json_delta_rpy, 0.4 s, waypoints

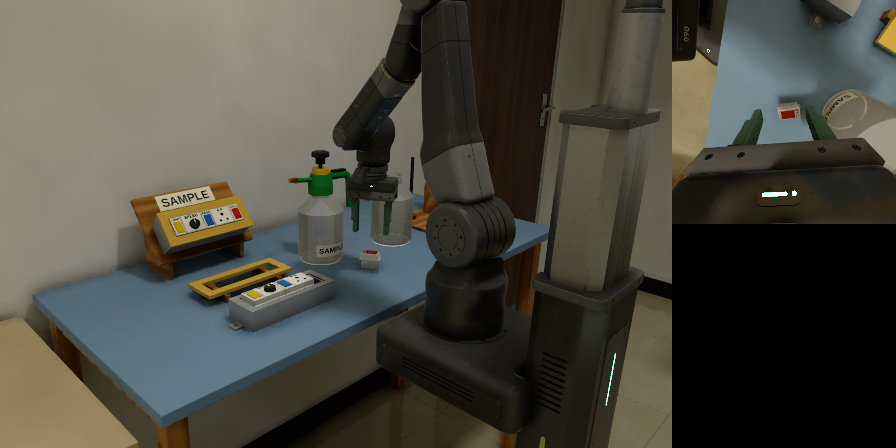R 388 -97 116, 0 1 -100, 87 49 0, 62. Base. Camera -470 839 548, 68 -66 -32, -69 -72 1

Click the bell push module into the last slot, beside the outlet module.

{"arm": {"position": {"x": 27.4, "y": -30.4, "z": -37.0}, "rotation": {"roll": -0.3, "pitch": 0.0, "yaw": 3.4}}}
